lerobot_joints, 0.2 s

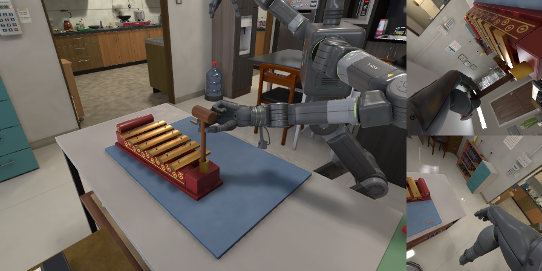R joints 127 20 -75 91 -92 104 -109, 434 -29 477, 0 0 -100, 100 0 0, 96, tips 15 -12 123, 21 106 124, 4 106 125, -13 107 122, -28 104 102. L joints 100 115 -124 131 -42 -46 29, 367 553 224, 53 85 1, -85 53 -3, 9, tips 15 -34 124, 24 -59 125, 6 -59 125, -10 -43 56, -22 -42 51. Torso joints 286. Base. Camera 209 1125 532, 24 -84 -49, -96 -27 -1
{"right_j1.pos": 126.7, "right_j2.pos": 20.0, "right_j3.pos": -75.2, "right_j4.pos": 91.2, "right_j5.pos": -92.3, "right_j6.pos": 103.8, "right_j7.pos": -109.3, "right_grip.pos": 100, "right_thumb_x.pos": 14.9, "right_thumb_y.pos": -12.0, "right_thumb_z.pos": 123.1, "right_index_x.pos": 21.1, "right_index_y.pos": 105.6, "right_index_z.pos": 124.2, "right_middle_x.pos": 3.9, "right_middle_y.pos": 106.3, "right_middle_z.pos": 125.3, "right_ring_x.pos": -12.5, "right_ring_y.pos": 106.7, "right_ring_z.pos": 121.6, "right_little_x.pos": -28.1, "right_little_y.pos": 104.4, "right_little_z.pos": 102.2, "left_j1.pos": 99.9, "left_j2.pos": 114.9, "left_j3.pos": -124.4, "left_j4.pos": 131.5, "left_j5.pos": -42.5, "left_j6.pos": -45.6, "left_j7.pos": 28.6, "left_grip.pos": 10, "left_thumb_x.pos": 14.8, "left_thumb_y.pos": -34.3, "left_thumb_z.pos": 123.5, "left_index_x.pos": 23.7, "left_index_y.pos": -58.6, "left_index_z.pos": 125.3, "left_middle_x.pos": 6.1, "left_middle_y.pos": -58.9, "left_middle_z.pos": 124.6, "left_ring_x.pos": -10.0, "left_ring_y.pos": -43.0, "left_ring_z.pos": 55.7, "left_little_x.pos": -21.8, "left_little_y.pos": -41.6, "left_little_z.pos": 51.2, "t1.pos": 285.6, "forward.pos": 0.0, "left.pos": 0.0, "turn_left.pos": 0.0}

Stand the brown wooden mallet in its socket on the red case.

{"right_j1.pos": 126.7, "right_j2.pos": 19.7, "right_j3.pos": -75.2, "right_j4.pos": 90.9, "right_j5.pos": -92.4, "right_j6.pos": 103.8, "right_j7.pos": -109.4, "right_grip.pos": 100, "right_thumb_x.pos": 14.9, "right_thumb_y.pos": -12.0, "right_thumb_z.pos": 123.1, "right_index_x.pos": 21.1, "right_index_y.pos": 105.6, "right_index_z.pos": 124.3, "right_middle_x.pos": 3.9, "right_middle_y.pos": 106.3, "right_middle_z.pos": 125.3, "right_ring_x.pos": -12.6, "right_ring_y.pos": 106.7, "right_ring_z.pos": 121.6, "right_little_x.pos": -28.2, "right_little_y.pos": 104.3, "right_little_z.pos": 102.2, "left_j1.pos": 100.4, "left_j2.pos": 113.9, "left_j3.pos": -127.6, "left_j4.pos": 129.8, "left_j5.pos": -45.6, "left_j6.pos": -46.5, "left_j7.pos": 31.5, "left_grip.pos": 0, "left_thumb_x.pos": 18.0, "left_thumb_y.pos": -52.2, "left_thumb_z.pos": 116.8, "left_index_x.pos": 21.6, "left_index_y.pos": -49.4, "left_index_z.pos": 122.1, "left_middle_x.pos": 5.6, "left_middle_y.pos": -50.0, "left_middle_z.pos": 120.6, "left_ring_x.pos": -10.1, "left_ring_y.pos": -43.2, "left_ring_z.pos": 55.3, "left_little_x.pos": -21.1, "left_little_y.pos": -40.7, "left_little_z.pos": 52.0, "t1.pos": 285.4, "forward.pos": 0.0, "left.pos": 0.0, "turn_left.pos": 0.0}
